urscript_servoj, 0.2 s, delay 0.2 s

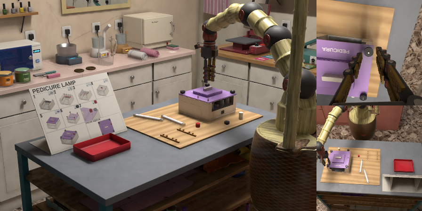R joints 29 48 12 52 0 67 149, 719 -384 163, 1 0 -100, 3 -100 0, 35. Torso joints 264. Base. Camera -692 1731 844, 61 -73 -31, -77 -64 0
servoj([0.5115, 0.8397, 0.2070, 0.9058, 0.0034, 1.1770, 2.5974])
rq_move(187)
set_torso([0.264])
set_base([0.000, 0.000, 0.0000])

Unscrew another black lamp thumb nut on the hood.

servoj([0.5098, 0.8426, 0.2085, 0.9053, 0.0030, 1.1714, 2.5969])
